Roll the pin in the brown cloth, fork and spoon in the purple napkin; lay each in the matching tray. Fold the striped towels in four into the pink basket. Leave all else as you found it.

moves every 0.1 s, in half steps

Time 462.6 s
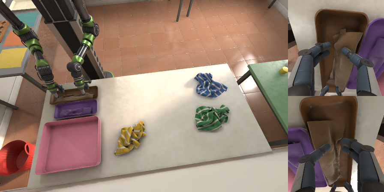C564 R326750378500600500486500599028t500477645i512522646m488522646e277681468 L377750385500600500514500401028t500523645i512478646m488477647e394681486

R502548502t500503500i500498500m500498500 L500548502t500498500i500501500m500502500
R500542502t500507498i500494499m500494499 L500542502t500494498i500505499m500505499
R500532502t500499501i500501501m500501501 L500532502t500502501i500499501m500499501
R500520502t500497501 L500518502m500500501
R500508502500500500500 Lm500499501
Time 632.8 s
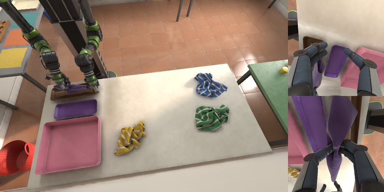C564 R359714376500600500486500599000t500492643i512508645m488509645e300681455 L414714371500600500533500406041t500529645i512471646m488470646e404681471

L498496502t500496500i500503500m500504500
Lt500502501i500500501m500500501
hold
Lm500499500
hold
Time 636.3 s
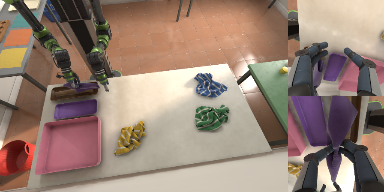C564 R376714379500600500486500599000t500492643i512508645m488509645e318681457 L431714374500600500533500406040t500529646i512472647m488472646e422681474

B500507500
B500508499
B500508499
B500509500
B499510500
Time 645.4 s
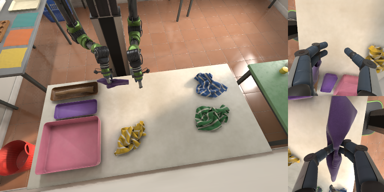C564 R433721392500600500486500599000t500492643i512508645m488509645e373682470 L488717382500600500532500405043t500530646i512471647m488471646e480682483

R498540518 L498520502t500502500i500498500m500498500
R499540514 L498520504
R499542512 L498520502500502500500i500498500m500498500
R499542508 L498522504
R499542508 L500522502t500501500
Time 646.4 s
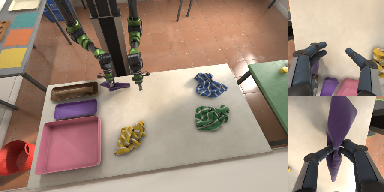C564 R433739394500600500486500599000t500492643i512508645m488509645e370682473 L488727382500600500531500405049t500534646i512468647m488468646e480682485

R501540488 L498520502t500501500m500498500
R503538484 L498520502
R502534480 L498520502t500502500i500499500
R502530476 L498520502m500499500
R503528472 L498520502i500498500m500498500
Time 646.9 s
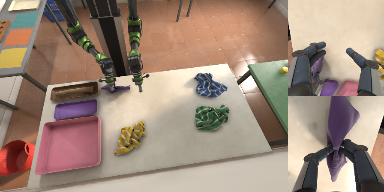C564 R434747390500600500486500599000t500492643i512508645m488509645e373682470 L488731382500600500531500405052t500536646i512466647m488466646e480682485

R505526467 L498520502500502500500
R505524465 L498520502t500501500i500498500
R505522463 L498522502
R505522465 L500520502t500502500i500498500m500499500
R505522463 L498520502
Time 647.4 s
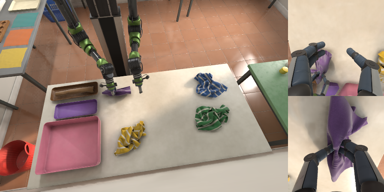C564 R435753382500600500486500599000t500492643i512508645m488509645e377681465 L488736382500600500531500405055t500537645i512464647m488465646e480682486

R505522465 L498520502t500502500m500498500
R505520463 L498520502
R505520465 L498520502i500499500m500498500
R505518465 L498520502t500501500
R503518468 L498518502i500499500
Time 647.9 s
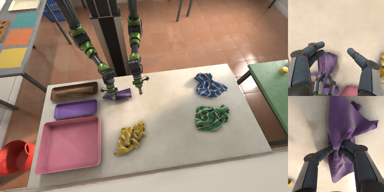C564 R436758374500600500486500599000t500492643i512508645m488509645e382680458 L488741383500600500531500405058t500538645i512463647m488463646e480682486

R504514474 L498514502
R502510480 L498510502
L498506502
hold
hold
hold
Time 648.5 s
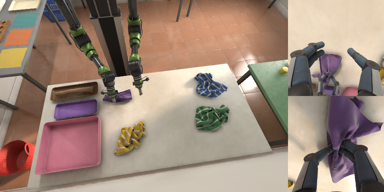C564 R437759371500600500486500599000t500492643i512508645m488509645e384679454 L488743383500600500531500405059t500539645i512463647m488463646e480682486

hold
hold
L500498502
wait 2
L500498502500502498500
Rt500509496i500492497m500491497 L498498504t500499500i500501500
R500500500t500508497i500493497m500493497 L494496505498504500500t500496500i500503500m500503500
Rt500507498i500494498 L491496507498506500500t500497500i500502500
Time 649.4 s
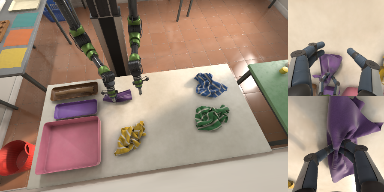C564 R437760371500600500486500599000t500492643i512508645m488509645e384679454 L487742383500600500529500404056t500537645i512464647m488463646e480682486

Rt500504499i500496499m500496499 L489494507500506500500t500496500i500504500m500504500
R498500502t500496501i500503500m500502500 L487496507500506500500t500499500i500502500m500502500
Rt500492502i500507501m500507501 L484496505500506500500t500496500i500503500m500502500
Rt500491502i500508501m500507501 L484496505500506500500t500499500i500501500m500500501
Rt500490502i500509501m500509501 L484494503500506500500t500496500i500503500m500503500
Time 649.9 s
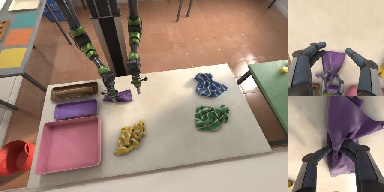C564 R437760371500600500486500599011t500486645i512514646m488513646e384679454 L485742384500600500525500403050t500533646i512467647m488466646e480682487

Rt500494501i500505501m500505501 L482494504500506500500t500499500i500501500m500500501
Rt500495500i500505500m500506500 L480496504m500502500
R500496502t500496500i500504500 L480496504500504500500t500499500i500501500
R498490502t500496500i500504500m500504500 L478496504500504500500t500501500m500502500
R498484502t500496500i500504500m500504500 L478496502500506500500t500499500
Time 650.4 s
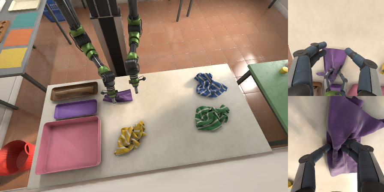C564 R437759371500600500486500599027t500477646i512521646m488521647e384679454 L481741384500600500521500402047t500532646i512468647m488468647e480682488

R496466504i500503500 L476496502i500501500m500502500
R494450505t500497500i500503500m500503500 L474496502500504500500
R491442507 L472496501500504500500t500496499i500504499m500504499
R487444507t500498500i500503500m500503500 L472496501500504500500t500499500i500501500m500501500
R481450510m500502500 L470496501500504500500t500496499i500503499m500503499
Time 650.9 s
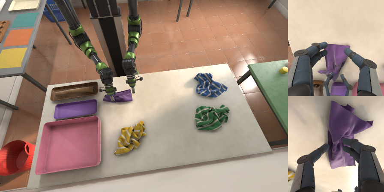C564 R435750372500600500486500599034t500474646i512525647m488525647e382680457 L476740384500600500518500402042t500530645i512471646m488471646e480682488

R475456512t500498500i500502500m500502500 L468498501500504500500t500500501i500500501m500501500
R465462515 L466498501500504500500i500501500
R459466518t500498500i500502500m500502500 L466498499500504500500t500500501
R450472521t500499500 L466498499498504500500
R448476521i500501500m500501500 L468498499t500500499
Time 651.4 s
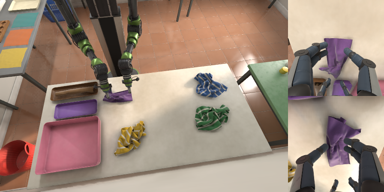C564 R427742375500600500486500599039t500471646i512528647m488528647e377681463 L468740384501600500515500401040t500529646i512471646m488472646e480682487

R454484520 L472498501500502500500
R463490515 L480498500500502500500
R479494510 L488498501
hold
hold
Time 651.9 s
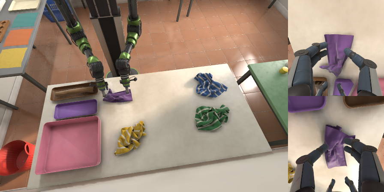C564 R421740377500600500486500599039t500471646i512528647m488528647e373682468 L465740384501600500514500401041t500529645i512471646m488472646e480682486

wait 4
R502498502
hold
hold
hold
B501500500
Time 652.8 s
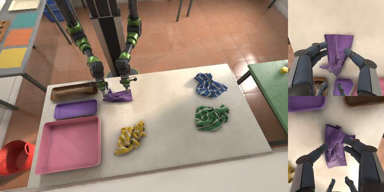C564 R422740377500600500486500599039t500471646i512528647m488528647e373681468 L465740384500600500514500401041t500529645i512471646m488472646e480682486

B509500500
B522500500
R500502496 B534500500
B539500500
B536500500
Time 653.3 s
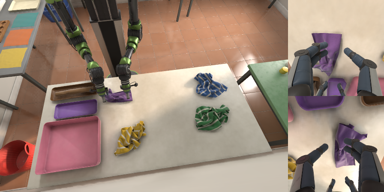C564 R423740365500600500486500599039t500471646i512528647m488528647e375681455 L467740372501600499514499401041t500529645i512471646m488472646e481682473

B525500500
B510500500
hold
hold
hold
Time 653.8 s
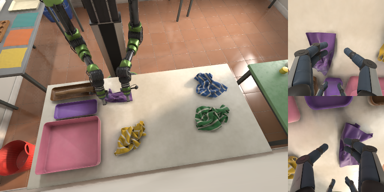C564 R424739360500600499486501599039t500471646i512528647m488528647e376682450 L467739367501600499514499401041t500529645i512471646m488472646e483682468

hold
hold
hold
hold
hold
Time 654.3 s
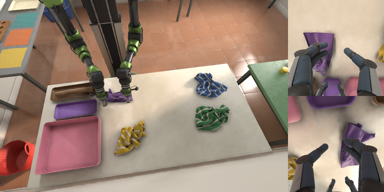C564 R424740358500600500486500599039t500471646i512528647m488528647e376681449 L468740364500600500514500401041t500529645i512471646m488472646e482682467

hold
hold
hold
hold
R500500500
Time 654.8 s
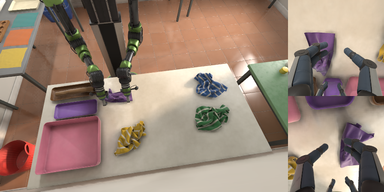C564 R424740358500600500486500599039t500471646i512528647m488528647e376681449 L468740365500600500514500401041t500529645i512471646m488472646e482682467

hold
hold
hold
hold
R499502510500506500500 L497502510t500501500
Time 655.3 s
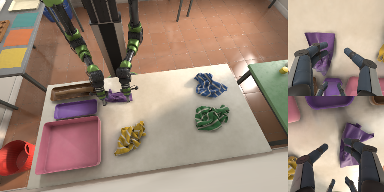C564 R424740359500600500486500599039t500471646i512528647m488528647e376681449 L468740365500600500514500401041t500529645i512471646m488472646e482682467

R500506520500512500500t500501500i500499500m500499500 L496506518t500497500i500503500m500503500
R499512536500522500500 L491512533t500498500
R499516550500530500500 L488516543t500497500
R497520560500536500500t500504499i500497499m500497499 L487520551t500493499i500506499m500506499
R498522564500540500500t500502500i500498500m500498500 L485522558t500496500i500504500m500504500
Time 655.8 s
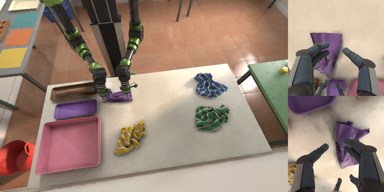C564 R424743367500600500505500600035t500473645i512526646m488526646e374682453 L466743373501600500514500401031t500525645i512476646m488476646e484682473

R498524564500540500500t500504499i500497499m500497499 L485524558t500499500i500501500m500501500
R498524564500542500500t500501500i500499500m500499500 L485524558t500497500i500503500m500503500
R498524566500542500500t500503500i500498500m500498500 L485526558t500498501
R498524566500542500500t500500501 L483524558t500498500i500502500m500502500
R498524564500540500500t500503499i500498500m500498500 L483524558t500494498i500505499m500505499
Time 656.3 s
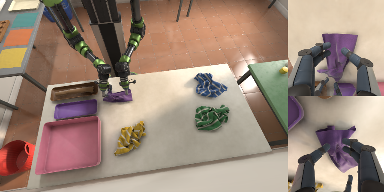C564 R424748379500600500532500595031t500476645i512524646m488524646e369681458 L463748383501600500514499401025t500522645i512479646m488480646e487681482

R495522561500538500500t500499500 L485520554t500499500i500499500m500499500
R496518549500532500500 L488516543t500496499i500502499m500502499
R497512536500524502500t500499501 L491512533t500500502i500501501m500501501
R498508522 L496508518t500498500i500502500m500502500
R499502512500506500500 L497504510t500493498i500506499m500506499
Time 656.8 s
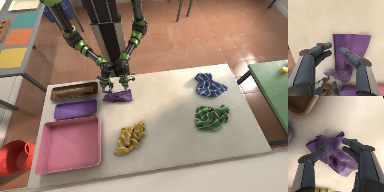C564 R423752389500600500552501586030t500476646i512523646m488523646e367681459 L460752392501600499514499401019t500518645i512482646m488482646e491679488

R500500504 Lt500499500i500501500m500500501
Lt500495498i500503499m500503499
Lt500504502i500498501m500498501
hold
R500502502 L500502502
R500504502 L500504502
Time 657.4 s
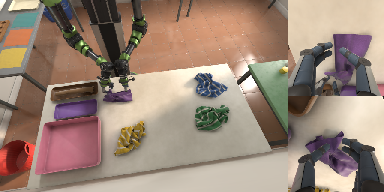C564 R423752389500600500552500585030t500476646i512523646m488523646e367681459 L460752392500600500514500401018t500518646i512483646m488483646e491679488

R500510502 L500510502
R498514500 L500514500500500502500
R498520500 L500520500
R498522500 L500524502
R500524500502500500500 L500524502
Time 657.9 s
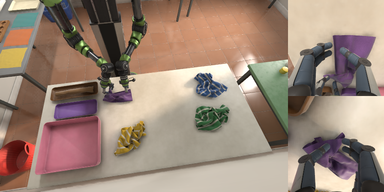C564 R423756389500600500552500585030t500476646i512523646m488523646e368681458 L460756392500600500514500401019t500518646i512483646m488483646e490680487

R500524502 L500524502
R500520500 L500522502502500500500
R500516502 L498516500
R500510500 L498510500
hold
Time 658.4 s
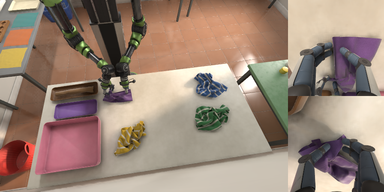C564 R423760389500600501552499585030t500476646i512523646m488523646e369681458 L460760392500600501514501401019t500518646i512482646m488483646e490680486

hold
L500500502
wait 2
R498500502
R498502502 L500502502
R500504502
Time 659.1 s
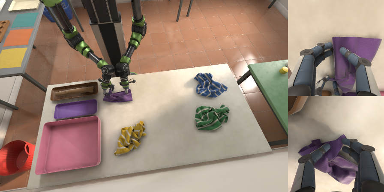C564 R423760389500600501552499585030t500476646i512523646m488523646e369681458 L460760392500600501514501401019t500518646i512482646m488483646e490680486

R500506502
R500506502 L500504502t500501500
hold
Rt500502499 Lt500500499i500501500
R500504502t500506499i500497500m500497500 Lt500500501
Rt500510497i500494499m500494499 Lt500499500m500501500
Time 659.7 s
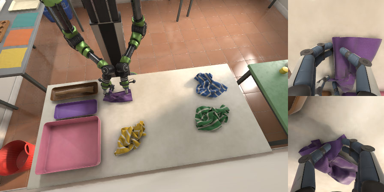C564 R423760389500600500552500585025t500479645i512522646m488522646e369681457 L460760392500600500514500401018t500518645i512483646m488483646e490680486

Rt500513495i500491497m500490497 Lt500495499i500503499m500504499
Rt500512496i500490498m500490497 Lt500499500i500501500m500502500
Rt500506498i500494499m500494498 Lt500494498i500505499m500505499
R498502502t500502500m500498500 Lt500491497i500508498m500508498
R498502502t500498502i500500501m500500501 L498504504502500500500t500490496i500509497m500508497
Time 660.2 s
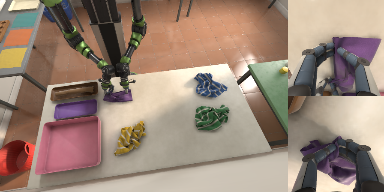C564 R423761389500600501552499585004t500491641i512512644m488512644e369682457 L460760392500600501514501401004t500510643i512489645m488489645e490680486

R498504502t500497502i500501501m500501501 L498502502
R500506502502500500500t500495503i500504502m500503502 Lt500498500i500503500m500503500
Rt500491504i500506503m500504502 L500502500t500501502i500500501m500500501
R498504500t500490504i500507503m500505502 L500504500t500503502i500499501m500499501
Rt500495502i500504502m500503501 L500506500502500500500i500499501
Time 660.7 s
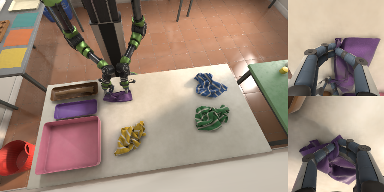C564 R424760389500600501552499585010t500487643i512514645m488515646e369681457 L460761392500600501514501401000t500506642i512492645m488492645e489680485

R498506502502500498500t500500501i500500501m500498500 Lt500504502i500499501m500499501
R498506502t500505498i500496499m500494498 Li500498501
Rt500510497i500493498m500491497 L500504502502500502500t500505503i500497501m500497501
R498504502t500510496i500492497m500491497 Lt500508504i500496502m500496502
R498502502502500500500 L500504502t500509504i500495502m500495502
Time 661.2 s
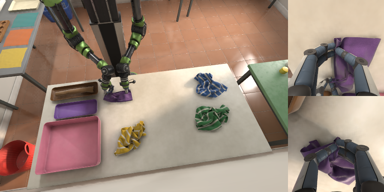C564 R423761389501600502552498585000t500495641i512508643m488508643e369681457 L460760392499600502514502401000t500507643i512490645m488490646e489680485

R500502502i500496499m500495499 L500504502502500500500t500505503i500498501m500499501
R500502500t500503500i500497500m500497500 Lt500500501i500502499m500503499
R500504500502500500500t500504499 L500504502504500500500t500496499i500506498m500506498
Ri500497500m500497499 Lt500494497i500507497m500507497
R498504500502500498500t500505498i500495499m500495498 Lt500494498i500507498m500507498
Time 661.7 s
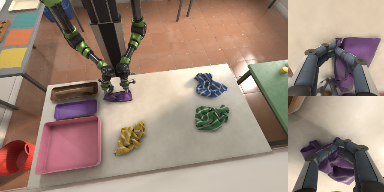C564 R423761389501600503552497585000t500495641i512508644m488508644e369681457 L460760392499600504514504401000t500506642i512493645m488493645e489680484

L500502502502498500500t500496499i500505499m500505499
R498504502502500498500t500506498 L500502502t500494498i500507498m500507498
Ri500494499m500494498 L500504502504500500500t500492497i500508497m500508497
R500504502502500498500 Lt500491496i500509497
R500504500504500498500t500507497i500494498 L500506502504500502500
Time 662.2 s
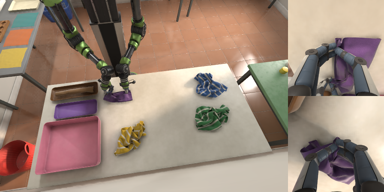C564 R423761389503600504552495585000t500495642i512507644m488507644e369681457 L460760392499600505514505401000t500505643i512493645m488494645e488680484

hold
R498504500504500498500i500494498m500493498 L502504502504500502500i500509496m500508496
hold
hold
Rm500493497 L500504504
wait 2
